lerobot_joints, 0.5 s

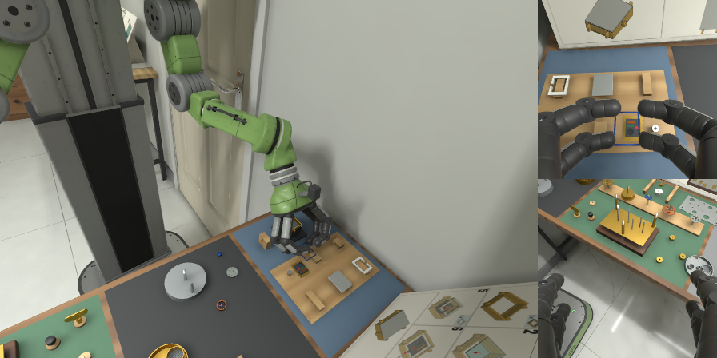R joints 86 -32 56 80 109 -154 55, 255 -445 139, 61 28 -74, 46 -89 5, 126, tips 18 -74 147, 18 74 147, -18 74 147, -18 -74 147. L joints 2 -9 18 91 24 -66 96, 593 193 67, 68 -6 -73, -14 -99 -5, 14, tips 18 16 129, 18 -14 129, -18 -19 130, -18 19 131. Torso joints 827. Base. Camera 769 -153 527, -54 58 -61, 66 74 12
{"right_j1.pos": 86.5, "right_j2.pos": -31.7, "right_j3.pos": 56.0, "right_j4.pos": 80.4, "right_j5.pos": 109.0, "right_j6.pos": -153.6, "right_j7.pos": 55.4, "right_grip.pos": 100, "right_thumb_x.pos": 18.4, "right_thumb_y.pos": -73.8, "right_thumb_z.pos": 146.7, "right_index_x.pos": 18.4, "right_index_y.pos": 73.6, "right_index_z.pos": 146.7, "right_middle_x.pos": -18.4, "right_middle_y.pos": 73.6, "right_middle_z.pos": 146.7, "right_ring_x.pos": -18.4, "right_ring_y.pos": -73.7, "right_ring_z.pos": 146.7, "left_j1.pos": 1.9, "left_j2.pos": -9.2, "left_j3.pos": 17.7, "left_j4.pos": 90.9, "left_j5.pos": 23.9, "left_j6.pos": -66.2, "left_j7.pos": 95.8, "left_grip.pos": 11, "left_thumb_x.pos": 18.4, "left_thumb_y.pos": 16.3, "left_thumb_z.pos": 129.0, "left_index_x.pos": 18.4, "left_index_y.pos": -13.7, "left_index_z.pos": 128.6, "left_middle_x.pos": -18.4, "left_middle_y.pos": -19.2, "left_middle_z.pos": 130.3, "left_ring_x.pos": -18.4, "left_ring_y.pos": 19.4, "left_ring_z.pos": 130.7, "t1.pos": 827.0, "forward.pos": 0.0, "left.pos": 0.0, "turn_left.pos": 0.0}

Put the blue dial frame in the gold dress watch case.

{"right_j1.pos": 86.4, "right_j2.pos": -31.7, "right_j3.pos": 55.9, "right_j4.pos": 80.5, "right_j5.pos": 108.9, "right_j6.pos": -153.5, "right_j7.pos": 55.4, "right_grip.pos": 100, "right_thumb_x.pos": 18.4, "right_thumb_y.pos": -73.8, "right_thumb_z.pos": 146.7, "right_index_x.pos": 18.4, "right_index_y.pos": 73.6, "right_index_z.pos": 146.7, "right_middle_x.pos": -18.4, "right_middle_y.pos": 73.6, "right_middle_z.pos": 146.7, "right_ring_x.pos": -18.4, "right_ring_y.pos": -73.6, "right_ring_z.pos": 146.7, "left_j1.pos": 7.2, "left_j2.pos": -21.0, "left_j3.pos": 21.8, "left_j4.pos": 101.5, "left_j5.pos": 25.3, "left_j6.pos": -77.8, "left_j7.pos": 95.5, "left_grip.pos": 11, "left_thumb_x.pos": 18.4, "left_thumb_y.pos": 16.7, "left_thumb_z.pos": 129.0, "left_index_x.pos": 18.4, "left_index_y.pos": -14.3, "left_index_z.pos": 129.3, "left_middle_x.pos": -18.4, "left_middle_y.pos": -14.1, "left_middle_z.pos": 127.7, "left_ring_x.pos": -18.4, "left_ring_y.pos": 14.4, "left_ring_z.pos": 128.1, "t1.pos": 827.0, "forward.pos": 0.0, "left.pos": 0.0, "turn_left.pos": 0.0}
